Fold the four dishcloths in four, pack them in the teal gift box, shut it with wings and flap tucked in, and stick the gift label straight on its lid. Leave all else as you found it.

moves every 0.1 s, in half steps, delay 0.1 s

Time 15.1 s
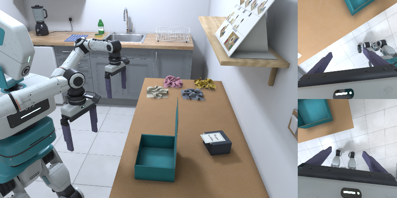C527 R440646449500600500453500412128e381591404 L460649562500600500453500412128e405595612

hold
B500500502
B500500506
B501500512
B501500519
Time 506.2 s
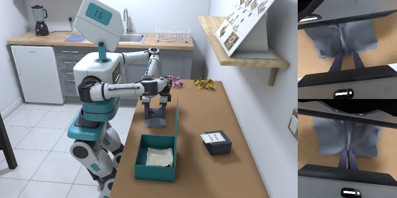C527 R529713599499600500514500599007e506626530 L502713600500600500487500401043e512627672

L499504502500500500507
hold
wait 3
L497502501
L497496501
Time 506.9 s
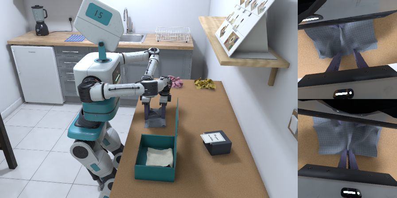C527 R529713599499600501514500599007e506626530 L502713600500600500487500401049e512627672

L499488502
L500480500
L500486500
hold
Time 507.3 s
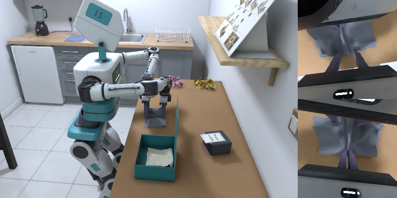C527 R529713599499600500514500599007e506626530 L501711600500600500487500401050e512625673

hold
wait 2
R500502500 L501496498500500500506
R500498500499500502500 L501492498500500500511
R500496500 L501490498
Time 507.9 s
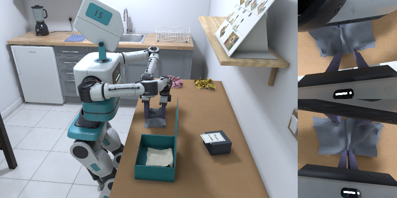C527 R529713599499600500514500599007e506626530 L502710600500600500487500401050e512625673

R500492500501498503500 L499490497500502500516
R500488500500500504500 L499492497
R501486498500500504495 L500494500
R500486500501500506500 L500496500
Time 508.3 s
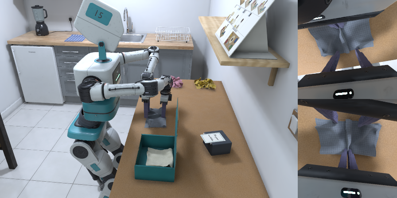C527 R529711599497600500514500599006e506626531 L502708600500600500486500401066e512624672

R500486500
R500488500501500503500
R500488500500500504500e499488506 L500498500
R500488500500500504500e500490504 Le499492502
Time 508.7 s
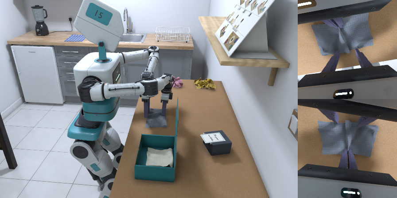C527 R529708599494600501514500599004e506625531 L502707600500600500486500401066e512624672

R500490500501500503500
R500494500501500503500
R500496500
hold
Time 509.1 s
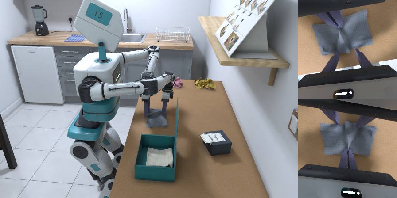C527 R529706599491600501514500599004e506624531 L502707600500600500486500401066e512623672

hold
hold
R500498500501500503500 L502500501
R500496500 L503498499
R500496500501500506500 L506498499
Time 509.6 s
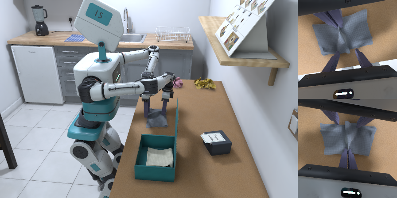C527 R529706599490600501514500599004e506624531 L502707600500600500486500401066e512623672

R502494501502500508500 L507498500
R500494500502500508500 L507498500
R500494500502500508500 L507498500
R501492498501500510500 L510500499
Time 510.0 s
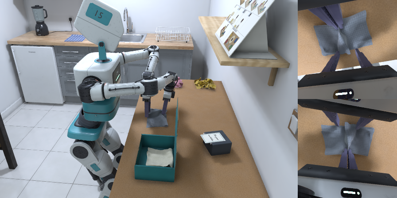C527 R529705599485599502514500599004e506625532 L503707600500600500486500401066e512622672

R502492501501500510500 L514502499499500497500
R502492501502500508500 L517504499499500494500
R500492500502500508500 L517504499498498492500
R501494498500500507500 L517504499499498490500
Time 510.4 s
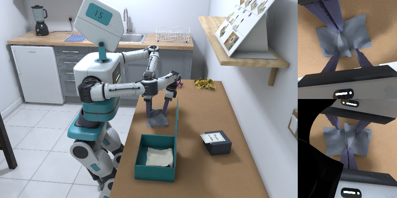C527 R530703600478598503514500599004e506627533 L506707599502600499486500401066e512623673

R500496500500500507500 L517504499499500490500
R500496500501500506500 L514504499500500493500
R502496501501500503500 L510504499499500494500
hold
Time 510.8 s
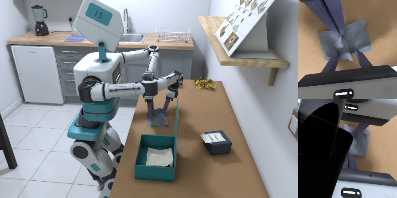C527 R530702599473596504514500599004e506628535 L509708599509600499487500401066e512623673

L502500501
hold
L500500500
hold
R500498500 L497500501
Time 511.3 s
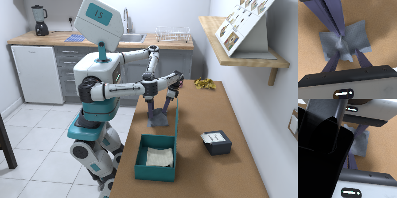C527 R530702599473596504514500599004e506628535 L510708599510599498487499401066e512623673

R500496500501500503500 L496498500
R500492500 L493498500502500501500
R500490500 L491498499501500503503
R500490500 L489498498
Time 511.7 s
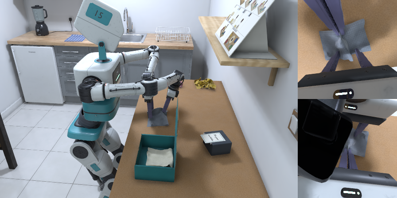C527 R530700599472596504514500599004e506628536 L509708599509600499487500401066e512623673

R500490500501500503500 L487496499
R500488500 L487496499501500503500
R500488500501500503500 L489498498
R500490500 L491498499
